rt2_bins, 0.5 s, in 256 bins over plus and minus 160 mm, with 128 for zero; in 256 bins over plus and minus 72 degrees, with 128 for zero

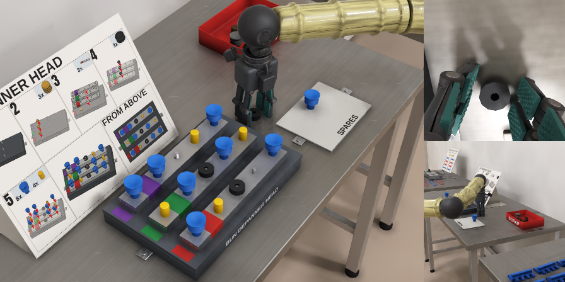R 674 -426 872, 0 0 -100, -58 -81 0, 45. Base. Camera 343 642 1871, 27 -66 -70, -93 -38 0

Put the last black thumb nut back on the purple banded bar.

0 128 128 139 128 128 128 217 128 128 128
